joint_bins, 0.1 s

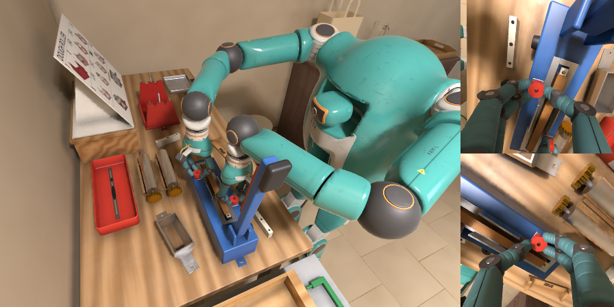R joints 87 33 -68 73 -98 89 -71, 539 -67 97, 0 0 -100, 62 -79 0, 15, tips 0 -16 145, 12 16 146, -12 16 146. L joints 83 38 -67 91 -100 91 82, 477 61 97, 1 0 -100, 97 23 0, 16, tips 0 17 145, 12 -18 146, -12 -14 146. Torso joints 474. Base. Camera 696 432 654, -34 -66 -67, -91 41 7

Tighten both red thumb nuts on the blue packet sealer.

127 127 130 127 127 129 167 1 128 128 128 128 128 128 128 128 128 129 128 126 127 130 127 87 1 128 126 127 128 130 128 128 130 128 128 128 128 128
